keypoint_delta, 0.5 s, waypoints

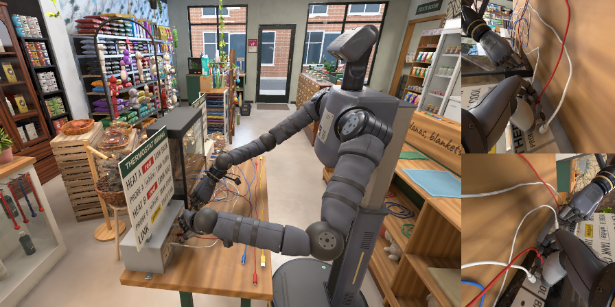R -153 602 802, -64 74 19, -11 16 -98, 0, tips 18 36 106, 19 57 108, 7 43 67, -10 40 60, -21 39 54. L -174 603 623, -66 75 3, -12 -6 -99, 0, tips 18 -36 106, 18 -57 108, 6 -44 67, -9 -41 60, -21 -41 54. Base. Camera 1526, 0 41 91, 100 0 0

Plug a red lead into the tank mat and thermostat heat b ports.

R493500502500500501500500501t502515491i503485490m500501496r499502497l500501498 L493499500501500499501499499t502483490i504518489m500499496r499499497l500499497 B500500500
